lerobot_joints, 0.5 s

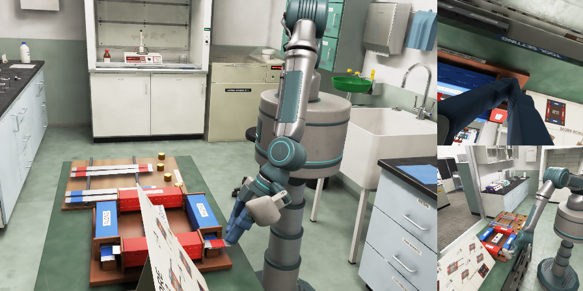R joints -84 66 85 116 -29 -61, 208 652 945, 46 19 -87, -38 92 1, 0. Torso joints 415. Base. Camera 172 1477 1492, 9 -93 -35, -99 -12 6
{"j1.pos": -83.9, "j2.pos": 66.1, "j3.pos": 84.6, "j4.pos": 115.9, "j5.pos": -28.8, "j6.pos": -61.0, "grip.pos": 0, "t1.pos": 415.0, "forward.pos": 0.0, "left.pos": 0.0, "turn_left.pos": 0.0}

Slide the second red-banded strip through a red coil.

{"j1.pos": -86.1, "j2.pos": 68.8, "j3.pos": 85.3, "j4.pos": 95.0, "j5.pos": -36.7, "j6.pos": -40.0, "grip.pos": 0, "t1.pos": 414.8, "forward.pos": 0.0, "left.pos": 0.0, "turn_left.pos": 0.0}
